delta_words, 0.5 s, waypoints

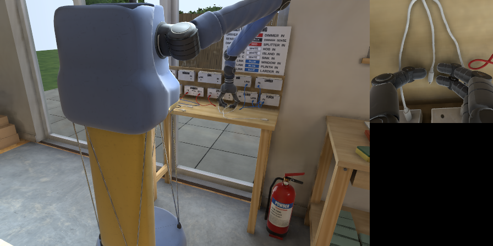R 308 521 1627, 5 100 8, -84 0 54, 20, tips 0 -22 158, 15 21 160, -15 21 160. Camera 1377, 1 37 93, 100 -1 0

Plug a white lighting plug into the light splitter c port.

R down 2 near 1 tipaway 0 close 10t500504500i500495500m500493500
